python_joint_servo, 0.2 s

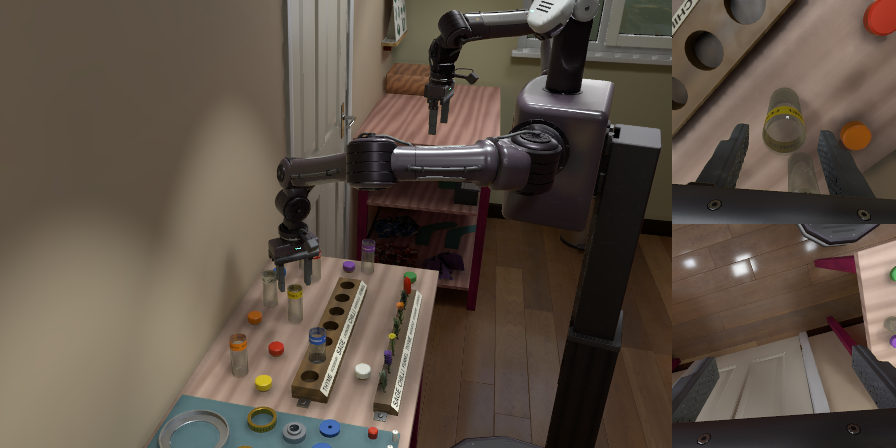R joints 162 57 -146 118 -85 33 135, 398 -321 368, 0 0 -100, 0 100 0, 110. L joints 94 33 -117 72 -66 11 91, 572 245 107, 0 0 -100, 63 78 0, 56. Torso joints 870. Base. Camera -45 1392 912, 36 -82 -44, -91 -41 1
right.servo_j([2.824, 0.986, -2.540, 2.061, -1.477, 0.582, 2.357])
right.gripper.move(0.110)
left.servo_j([1.637, 0.575, -2.049, 1.250, -1.158, 0.189, 1.589])
left.gripper.move(0.056)
torso.move(0.870)
base.move(0.000, 0.000, 0.000)

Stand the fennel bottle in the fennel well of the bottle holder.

right.servo_j([2.828, 0.985, -2.539, 2.059, -1.481, 0.587, 2.354])
left.servo_j([1.606, 0.558, -2.058, 1.223, -1.134, 0.182, 1.585])
torso.move(0.867)
